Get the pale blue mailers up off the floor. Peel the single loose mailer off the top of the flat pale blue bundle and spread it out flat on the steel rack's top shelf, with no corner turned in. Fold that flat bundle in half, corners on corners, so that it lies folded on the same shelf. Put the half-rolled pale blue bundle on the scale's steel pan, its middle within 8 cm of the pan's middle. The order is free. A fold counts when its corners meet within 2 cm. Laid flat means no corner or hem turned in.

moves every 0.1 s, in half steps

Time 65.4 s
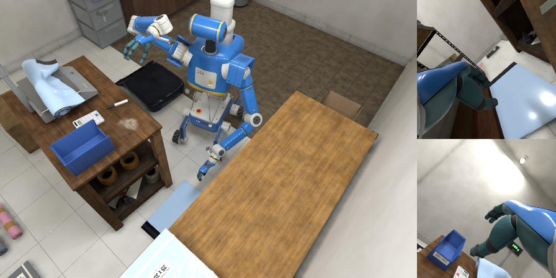C556 R417703495455571445456429445078t515500624i521593626m504593626e401725592 L494914451483596479560528575035t515478625i521428626m504428625e580853530

hold
hold
R500504503 L499502501
R500512503e500516497 L499512501e500512494
R500524503e501530499 L500526500e502526496
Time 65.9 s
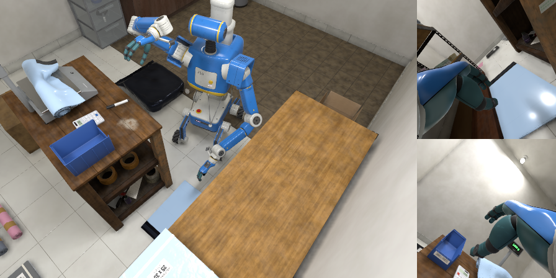C556 R417705495455570445456429445078t515500624i521593626m504593626e401725592 L494916451483596478560528575035t515478624i521428626m504428625e580854530

R500536500e503542497 L503536500e503540497
R501546501e499546499 L501544501e497546500
R500554503e494550500 L501554501e494548500
R500550503e497548500 L499552501e494548500
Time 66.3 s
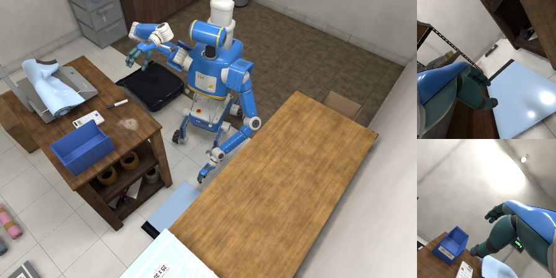C556 R417715495455570445456429445078t515500624i521593626m504593626e401734592 L494926451483596479560528575035t515478625i521428626m504428625e580862530

R499548501e499548499 L500548500e496546498
R501544501e501546499 L499542501e497546500
R500542503e501546499 L500540500e499546499
R500540503e501546499 L499540501e500546500
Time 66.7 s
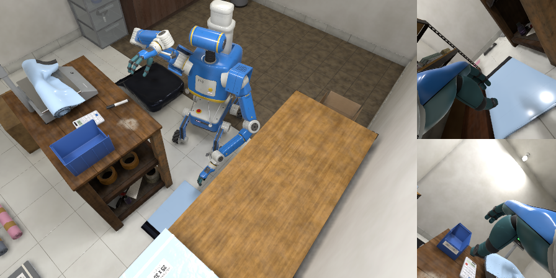C556 R417724495455571445456429445078t515500624i521593626m504593626e401744593 L494936451483596479560528575035t515478624i521428626m504428625e579872530

R501542501e500546497 L500542500e499546499
R501546501e499546499 L500544500e497546500
R501542501e500544500 L500540500e499544499
R500542503e500546500 L500542500e500544500
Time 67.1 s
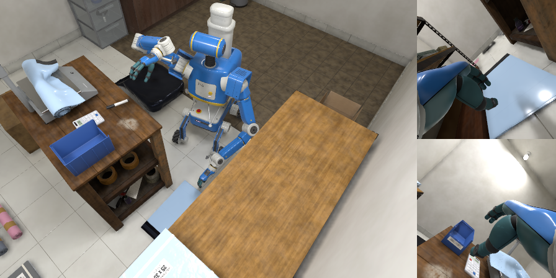C556 R417733495455570445456429445078t515500624i521593626m504593626e401752592 L494945451483596479560528575035t515478624i521428626m504428625e579881530

R500538503e501544499 L501540501e501544499
R500540503e501546499 L501540501e500544500
R500542503e499546499 L499540501e500544500
R500542503e499546499 L500542500e499546499
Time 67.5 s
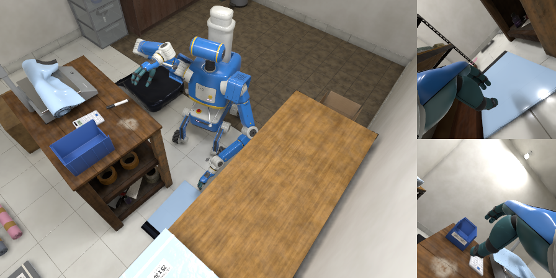C556 R417742495455570445456429445078t515500624i521593626m504593626e401761592 L494953451483596479560528575035t515478625i521428626m504428625e580890530

R499542501e501544499 L500540500e499544499
R501540501e501544499 L500540500e500544500
R501540501e501544499 L500540500e500544500
R500540503e501544499 L500540500e500544500
